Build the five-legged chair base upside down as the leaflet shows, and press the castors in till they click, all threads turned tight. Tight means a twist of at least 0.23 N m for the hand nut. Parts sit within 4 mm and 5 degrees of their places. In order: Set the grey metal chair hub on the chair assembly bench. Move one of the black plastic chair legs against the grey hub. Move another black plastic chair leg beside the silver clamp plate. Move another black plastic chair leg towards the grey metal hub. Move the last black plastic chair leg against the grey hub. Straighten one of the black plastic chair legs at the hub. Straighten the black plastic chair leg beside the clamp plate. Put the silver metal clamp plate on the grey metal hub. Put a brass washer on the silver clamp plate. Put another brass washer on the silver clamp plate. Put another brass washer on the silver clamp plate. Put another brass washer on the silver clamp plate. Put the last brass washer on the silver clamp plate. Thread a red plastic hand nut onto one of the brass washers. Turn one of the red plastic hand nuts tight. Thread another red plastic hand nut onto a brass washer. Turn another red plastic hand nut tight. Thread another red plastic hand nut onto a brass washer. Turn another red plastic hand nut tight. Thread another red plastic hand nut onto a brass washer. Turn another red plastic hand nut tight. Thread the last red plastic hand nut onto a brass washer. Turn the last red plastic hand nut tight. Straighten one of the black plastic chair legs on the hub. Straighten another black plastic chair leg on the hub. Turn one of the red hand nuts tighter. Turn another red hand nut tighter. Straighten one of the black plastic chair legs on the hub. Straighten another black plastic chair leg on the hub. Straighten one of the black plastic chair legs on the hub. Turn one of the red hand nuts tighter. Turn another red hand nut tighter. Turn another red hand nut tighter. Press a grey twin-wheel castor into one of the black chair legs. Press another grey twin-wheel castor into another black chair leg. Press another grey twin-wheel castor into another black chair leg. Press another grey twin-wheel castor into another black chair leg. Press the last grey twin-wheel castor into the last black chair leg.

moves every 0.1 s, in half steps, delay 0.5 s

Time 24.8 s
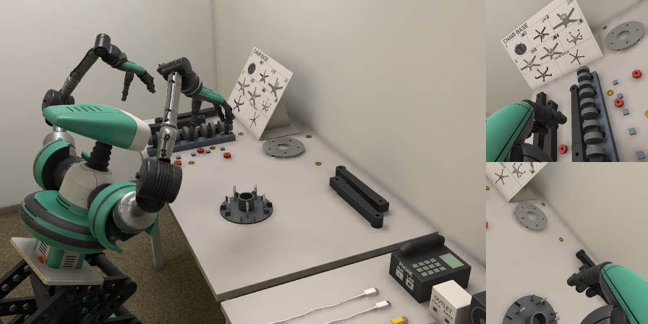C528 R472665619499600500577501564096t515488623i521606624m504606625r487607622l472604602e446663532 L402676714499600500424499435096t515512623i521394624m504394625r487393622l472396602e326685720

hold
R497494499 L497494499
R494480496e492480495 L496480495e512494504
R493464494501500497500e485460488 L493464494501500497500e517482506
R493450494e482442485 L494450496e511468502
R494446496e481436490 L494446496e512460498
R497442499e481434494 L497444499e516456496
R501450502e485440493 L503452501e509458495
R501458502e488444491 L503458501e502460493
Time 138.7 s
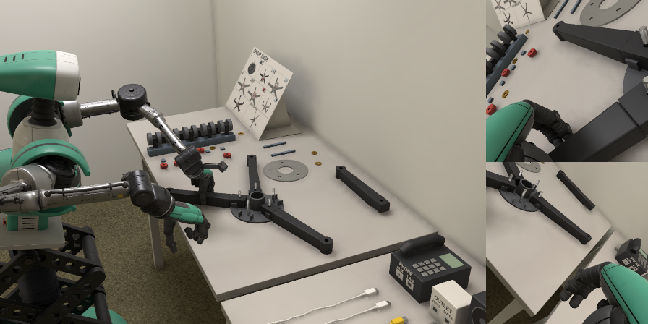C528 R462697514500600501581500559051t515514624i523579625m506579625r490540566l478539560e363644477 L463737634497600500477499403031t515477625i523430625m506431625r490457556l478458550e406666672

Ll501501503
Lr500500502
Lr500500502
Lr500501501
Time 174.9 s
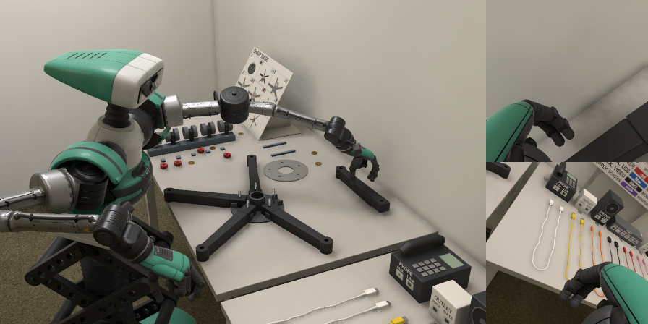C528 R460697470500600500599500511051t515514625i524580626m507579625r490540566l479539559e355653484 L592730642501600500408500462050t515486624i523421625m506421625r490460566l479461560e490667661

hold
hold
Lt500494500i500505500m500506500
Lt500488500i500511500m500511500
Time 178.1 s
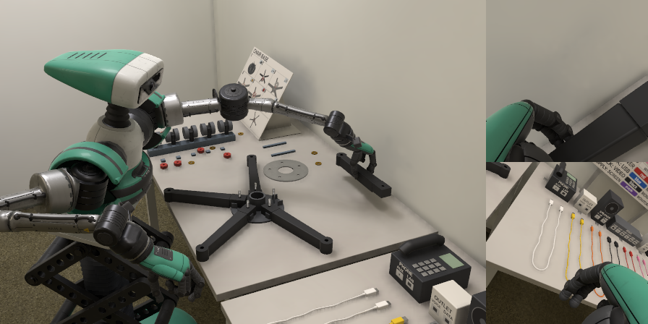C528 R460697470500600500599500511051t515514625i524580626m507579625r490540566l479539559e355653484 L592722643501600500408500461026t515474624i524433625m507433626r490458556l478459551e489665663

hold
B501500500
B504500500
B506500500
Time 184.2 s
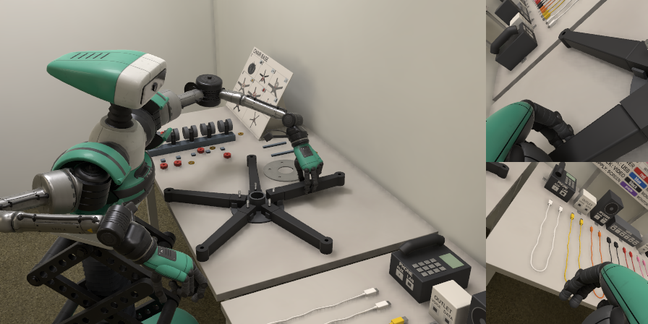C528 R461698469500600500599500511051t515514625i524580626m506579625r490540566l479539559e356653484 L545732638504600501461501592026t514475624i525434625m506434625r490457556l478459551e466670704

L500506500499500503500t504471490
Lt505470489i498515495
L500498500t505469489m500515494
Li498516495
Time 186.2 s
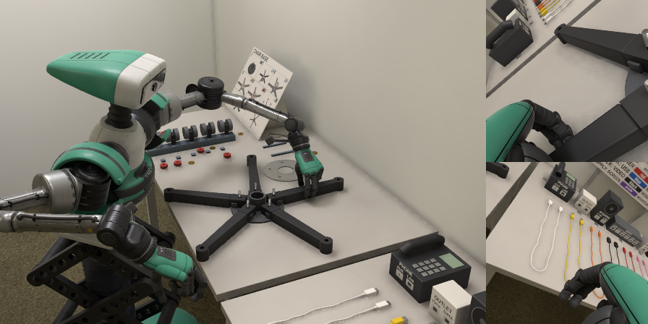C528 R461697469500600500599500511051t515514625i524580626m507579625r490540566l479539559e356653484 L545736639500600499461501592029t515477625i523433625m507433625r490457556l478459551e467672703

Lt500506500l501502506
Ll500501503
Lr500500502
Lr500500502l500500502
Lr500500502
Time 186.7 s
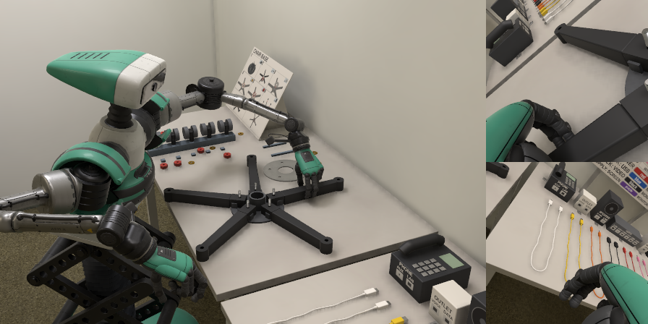C528 R461698469500600500599500511051t515514625i524580626m507579625r490540566l479539559e356653484 L545737639500600499461501592041t515482625i523426625m507426625r490458558l478459552e467672703

Lr500500502
Lr500500502l501500502
hold
hold
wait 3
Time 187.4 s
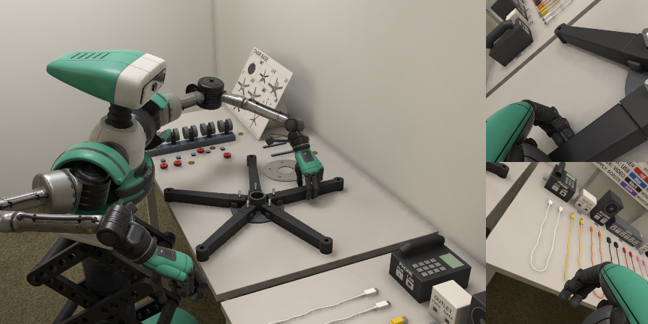C528 R461698469500600500599500511051t515514625i524580626m507579625r490540566l479539559e356653484 L545737639500600499461501592050t515486625i523421625m507421626r490460565l479460559e467672703

L500490500
L500472500
L500452500
L500438500
L500426500e495474504
L500422500501500502500
L499428498
L499442498
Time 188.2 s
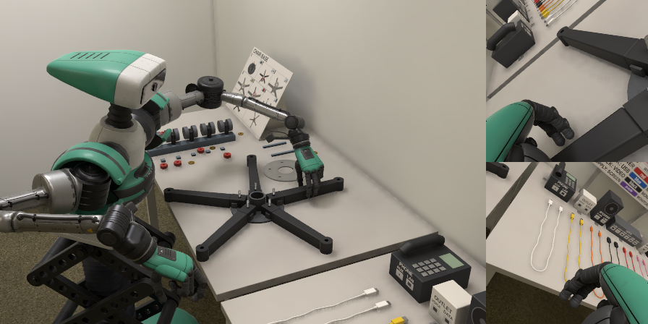C528 R461698469500600500599500511051t515514625i524580626m507579625r490540566l479539559e356653484 L545734639500600499461501592050t515486625i523421625m507421626r490459566l479460559e467671703

L500464500
L500484500
hold
hold
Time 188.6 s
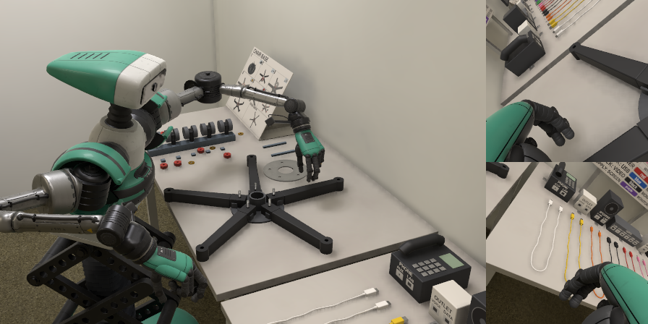C528 R461698469500600500599500511051t515514625i524580626m507579625r490540566l479539559e356653484 L545718639500600499461501592050t515486625i523421625m507421626r490459566l479460559e466667704

L502502478500482500500t500501500i500499500m500499500
L505506451500464500500
L508510424500446500500
L511512409500434500500e528474471
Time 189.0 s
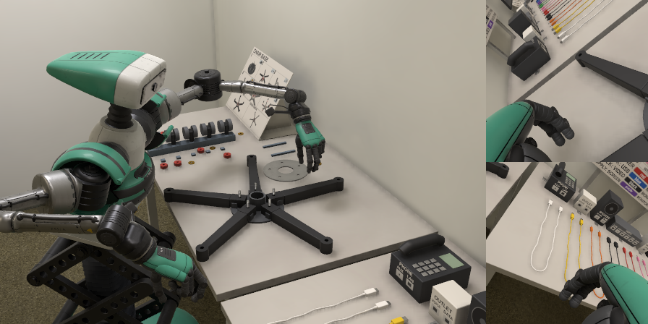C528 R461697469500600500599500511051t515514625i524580626m507579625r490540566l479539559e356653484 L545711639500600500461500592050t515486625i523421625m507421626r490459566l479460559e466665704

L511512398499428498500e542468453
L509510397499428498500e551468436
L509514397499428498500e561474416
L511512398499426498500e563478398
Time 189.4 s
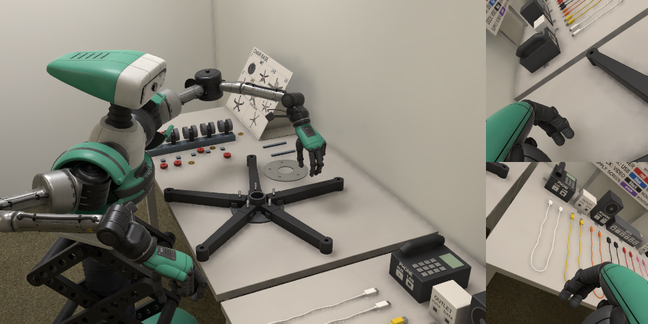C528 R461697469500600500599500511051t515514625i524580626m507579625r490540566l479539559e356653484 L546712632499600500446500584052t515487625i523420625m507420626r490459566l479460559e467664703

L511514398499424498500e561486382
L511512396499426498500e555494365
L511516396499426498500e545502349
L511512398499426498500e530510338
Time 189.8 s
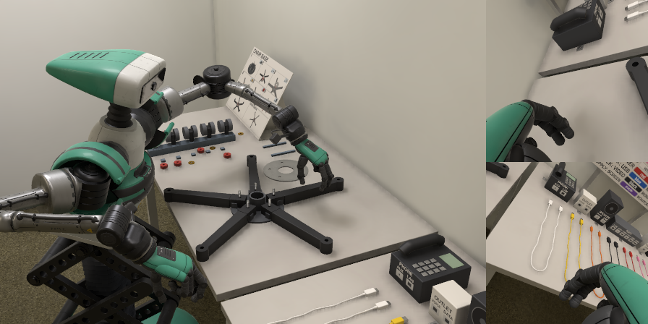C528 R461697469500600500599500511051t515514625i524580626m507579625r490540566l479539559e356653483 L548715612499600500411499546052t515487625i523420625m507420626r490459566l479460559e475659694

L509514403502428499500e513522331
L507512408500432500500
L502512425500444500500
L502508446500460500500e476540394
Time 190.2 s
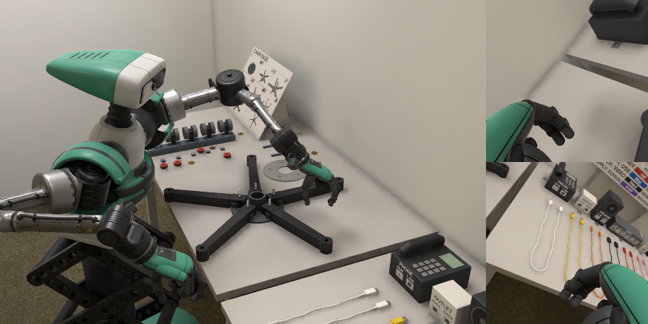C528 R461698469500600500599500511051t515514625i524580626m507579625r490540566l479539559e356653483 L550719591499600499400499494052t515487625i523420625m507420626r490459566l479460559e488656670

L501504474502480499500
hold
hold
hold
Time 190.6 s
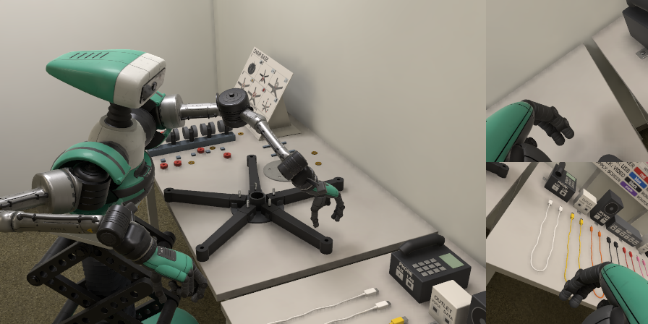C528 R461698469500600500599500511051t515514625i524580626m507579625r490540566l479539559e356653484 L553721573500600499413500451052t515487625i523420625m507420626r490459566l479460559e491660636

L498520501
L496542501e502534506
L496552501e502546506
L497548503e501544502
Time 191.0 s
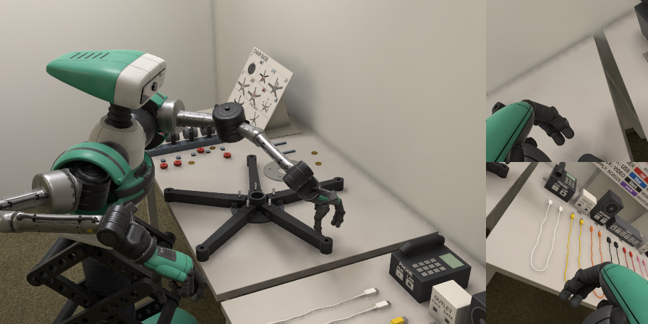C528 R461698469500600500599500511051t515514625i524580626m507579625r490540566l479539559e356653484 L553722566500600500423500436052t515487625i523420625m507420626r490459566l479460559e487665621

L499544503e498538501
L499538503e497534499
L498524501
hold
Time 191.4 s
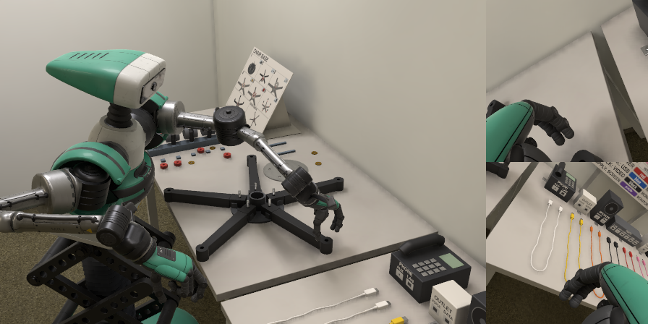C528 R461698469500600500599500511051t515514625i524580626m507579625r490540566l479539559e356653484 L552727566500600500423500436052t515487625i523420625m507420626r490459566l479460559e487668622

hold
L500500500
hold
Lt500497500i500503500m500503500
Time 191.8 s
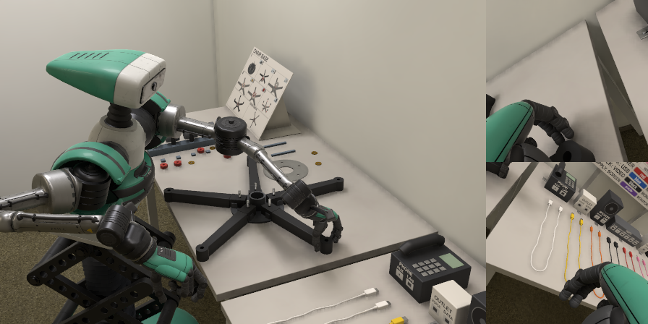C528 R461698469500600500599500511051t515514625i524580626m507579625r490540566l479539559e356653484 L552736566500600500423500436052t515487625i523420625m507420626r490459566l479460559e487676622

Lt500491500i500508500m500509500
Lt500488500i500512500m500512500
Lt500488500i500512500m500512500
Lt500496500i500505500m500506500
Li500501499m500501499
Lt501494498i500502499m499502498r500500499l500500499
Lt502488497i499505499m499504498r500500497l500500497
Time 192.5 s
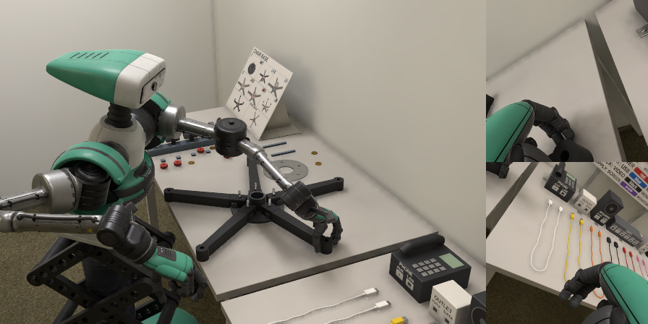C528 R461698469500600500599500511051t515514625i524580626m507579625r490540566l479539559e356653484 L552737566501600500423500436045t515484625i523423625m507424626r490459566l479460559e487677622

Lt502487497i499506499m500505498
Li499508498m500506498r500500497l501500498
Lt501488497r500500497l501499498
Ll501499498
Lr500500497l500500498
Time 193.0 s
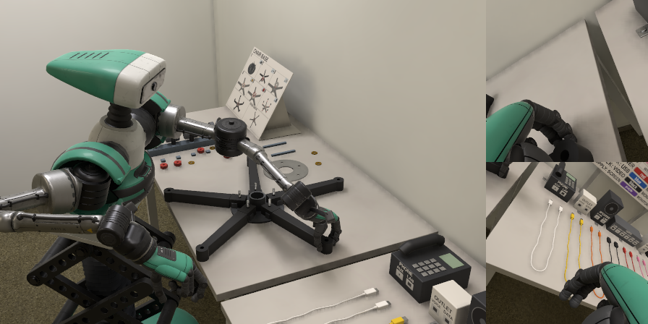C528 R461698469500600500599500511051t515514625i524580626m507579625r490540566l479539559e356653484 L552737566501600500423500436030t515477625i524431625m507433625r490459566l479460559e487677622

Ll500500498
Lr500499497l500500498
hold
Lr500499498l500499498
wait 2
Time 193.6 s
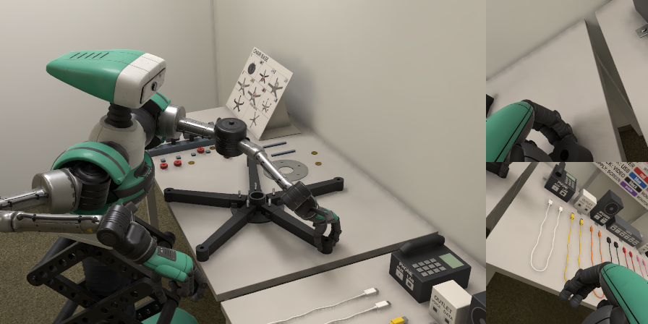C528 R461698469500600500599500511051t515514625i524580626m507579625r490540566l479539559e356653483 L552737566501600500423500436028t514475624i524432625m506433625r490460560l479460554e487677622

L503498503r500499499
L504498505
hold
L501498502
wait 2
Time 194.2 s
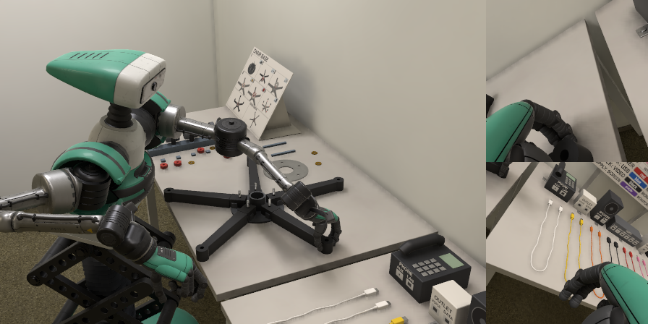C528 R461698469500600500599500511051t515514625i524580626m507579625r490540566l479539559e356653483 L552737566501600500423500436028t514475624i524432625m506433625r490459557l478459551e487677622

Lt501491498i499506499m500504499
Lt500497500i500502500m500501500
Lt500501500i500499500m500499500
Lt500501500i500499500m500499500
Lt500501500i500498500m500498500
Lt500502500i500498500m500497500
Lt500505500i500494500m500493500r500501501l500501501
Lt500509500i500491500m500489500r500503503l501502503
Lr500501506l501502505
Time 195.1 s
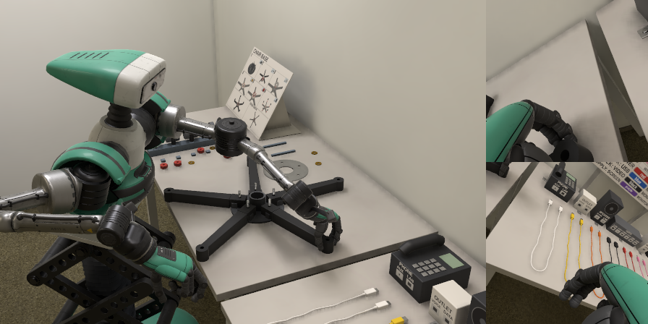C528 R461698469500600500599500511051t515514625i524580626m507579625r490540566l479539559e356653483 L553737567501600500423500436030t515477624i524431625m506433625r490458556l478459551e487677622

Lr500501505
hold
Lt501501500r500500502l500500502
Lr500500502
Lr500500502l500500502
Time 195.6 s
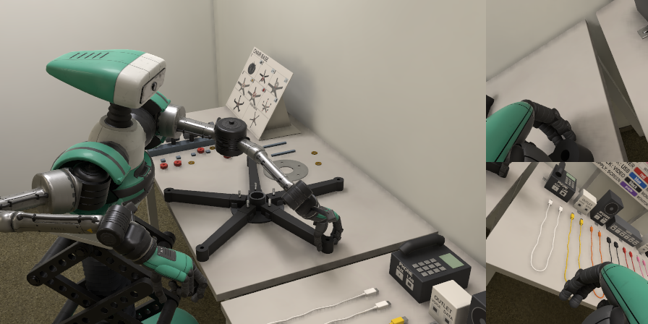C528 R461698469500600500599500511051t515514625i524580626m507579625r490540566l479539559e356653483 L553736567501600500423500436043t514482624i524424625m506425625r490459558l478460552e487677622

Lr500500502l500500502
hold
L500496500
L500482500
L500466500
L500454500r500500501
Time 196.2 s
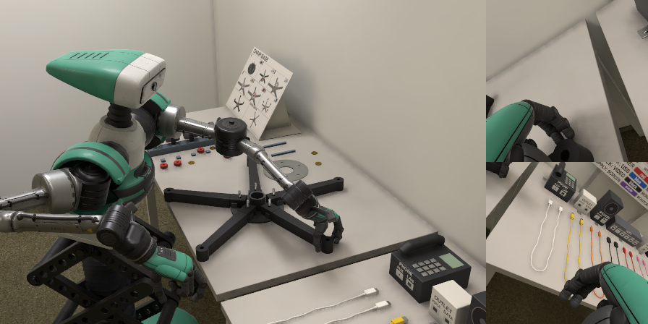C528 R461698469500600500599500511051t515514625i524580626m507579625r490540566l479539559e356653484 L553736567501600500423500436052t515487624i524420625m506420625r490460565l479461558e487677622

L500450500
L500452500
L498462501
L500478500
hold
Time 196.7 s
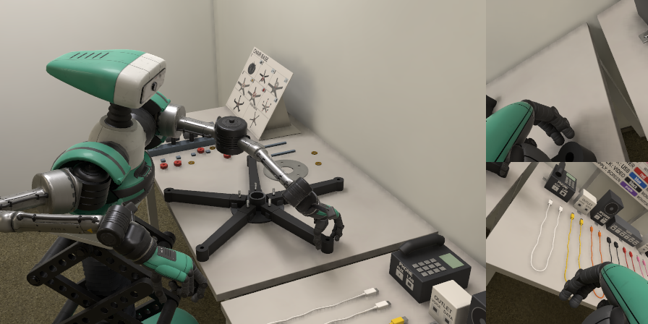C528 R461698469500600500599500511051t515514625i524580626m507579625r490540566l479539559e356653484 L553733567501600500423500436052t515487624i524420625m506420625r490460565l479461559e487676623

hold
hold
hold
L493476511
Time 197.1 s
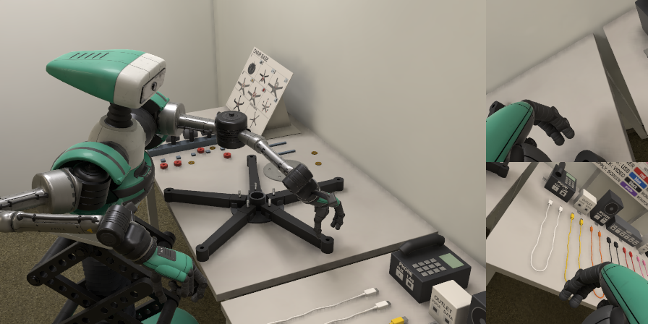C528 R461698469500600500599500511051t515514625i524580626m507579625r490540566l479539559e356653483 L553724567501600500423500436052t515487624i524420625m506420625r490460566l479461559e488671624

L491454527498502501500
L487454558498508501500e522474583
L483470587501512502500e519480616
L481486605501514502500e512490630
L481496609501516502500e500498632
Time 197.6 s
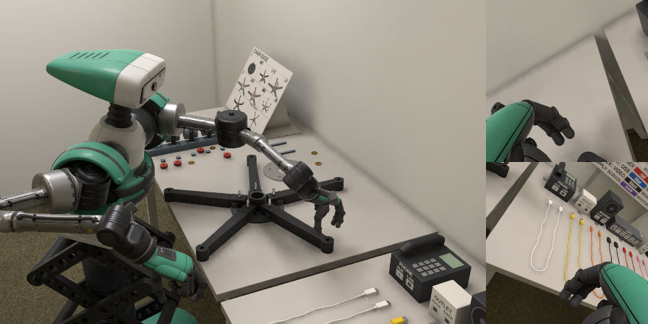C528 R461698469500600500599500511051t515514625i524580626m507579625r490540566l479539559e356653484 L553723567501600500423500436052t515487624i524420625m506420625r490460566l479461559e488671623

L481500609501516502500e487500628
L479500610501516502500e477500623
L477500611501516502500e466500621
L475500612500516500500e457502614
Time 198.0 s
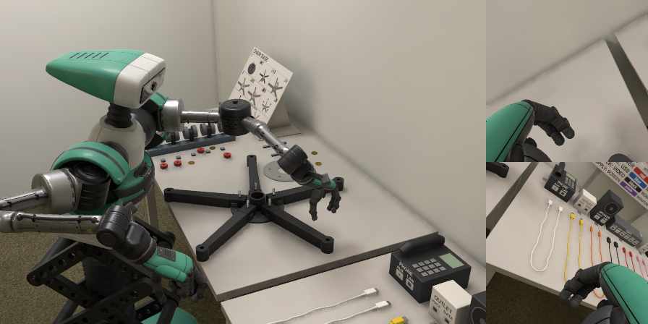C528 R461698469500600500599500511051t515514625i524580626m506579625r490540566l479539559e356653483 L550715578501600499420500440052t515487624i524420625m506420625r490460566l479461559e492667639

L472498610500514500500e446500609
L469498607501514502500e437500602
L464500605501514502500e427502597
L460498604500514500500
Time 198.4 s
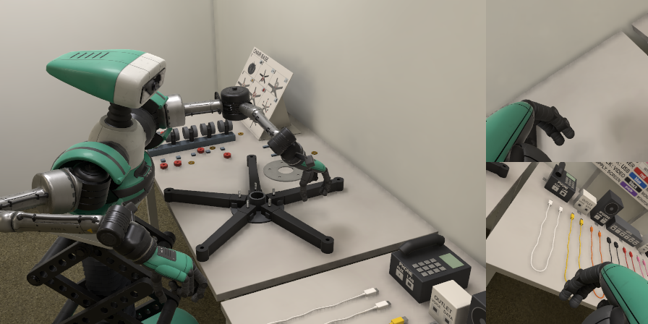C528 R461698469500600500599500511051t515514625i524580626m507579625r490540566l479539559e356653483 L547714598501600499415500448052t515487624i524420625m506420625r490460566l479461559e490666667

L454502602501514502500
L452500601501514502500
L449500598501512502500
L444498597500512500500
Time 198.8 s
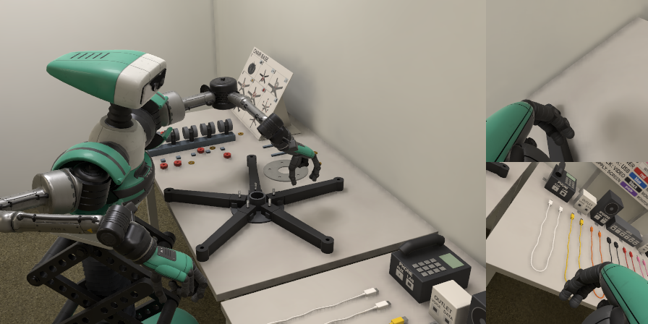C528 R461697469500600500599500511051t515514625i524580626m506579625r490540566l479539559e356653484 L540714624501600499409500459052t515487624i524420625m506420625r490460566l479461559e479667690

L442498598500512500500
L440500599501512502500
L440500597503512501500e369504525
L439500595500512500500e366512511
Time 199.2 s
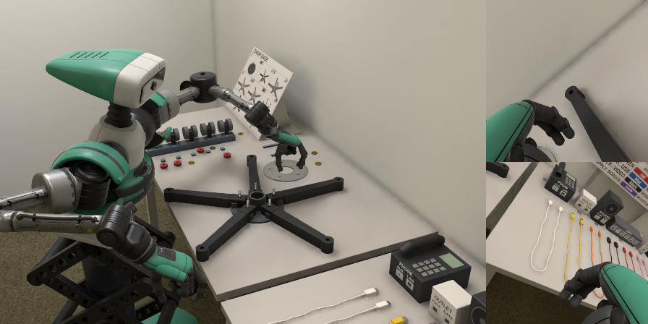C528 R461698469500600500599500511051t515514625i524580626m507579625r490540566l479539559e356653483 L531714645500600499405500469052t515487624i524420625m506420625r490460566l479461559e459668709

L441500594500512500500
L442500596501512502500
L444510591501512502500
L451522582500510500500
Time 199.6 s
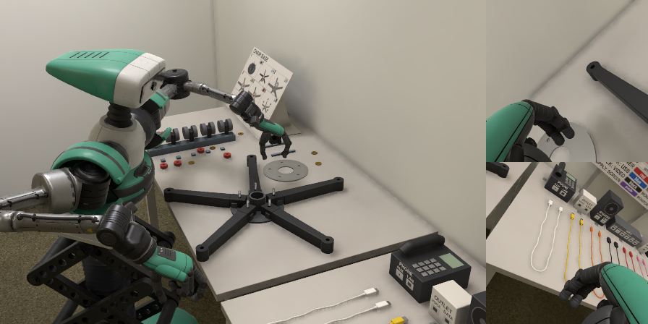C528 R461697469500600500599500511051t515514625i524580626m506579625r490540566l479539559e356653483 L519714665500600499403500478052t515487624i524420625m506420625r490460566l479461559e433668720

L466534559500508500500
L483538534
L494526513501502502500
L498510505
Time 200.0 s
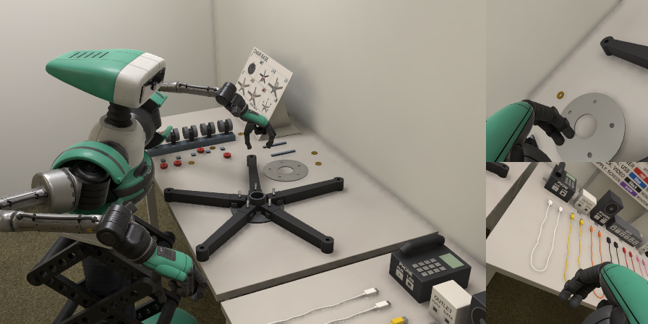C528 R461697469500600500599500511051t515514625i524580626m507579625r490540566l479539559e356653483 L507714685500600499401500487052t515487624i524420625m506420625r490460566l479461559e406670720

Le502506499
hold
hold
L509518497502500499500
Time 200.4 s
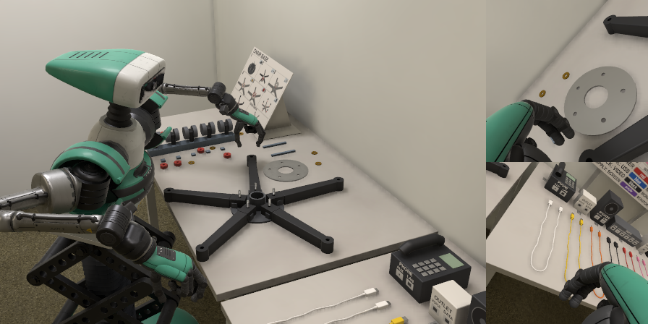C528 R461697469500600500599500511051t515514625i524580626m506579625r490540566l479539559e356653483 L500719697501600499400500493052t515487624i524420625m506420625r490460566l479461559e393670716

L515540494
L515550494
L509548497
L504546499502500499500e514504503
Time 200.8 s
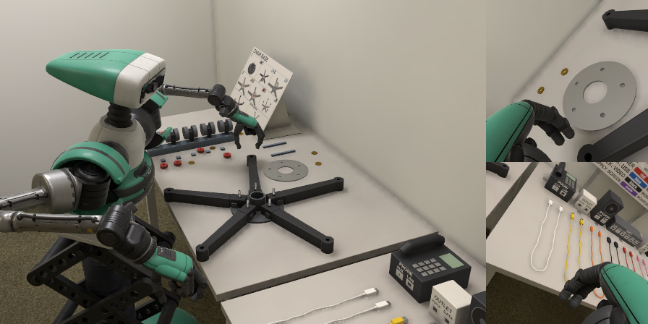C528 R461698469500600500599500511051t515514625i524580626m506579625r490540566l479539559e356653483 L499722698500600499400500493052t515487624i524420625m506420625r490460566l479461559e392670716

L500540500e507508502
L500522500
L500508500
L500500500
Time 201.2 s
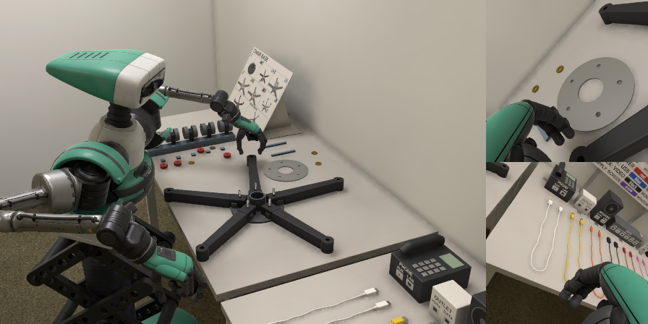C528 R461697469500600500599500511051t515514625i524580626m506579625r490540566l479539559e356653483 L501728697500600500400500493052t515487624i524420625m506420625r490460566l479461559e396670718

hold
Lt500497500i500503500m500503500
Lt500491500i500508500m500508500
Lt500488500i500512500m500512500
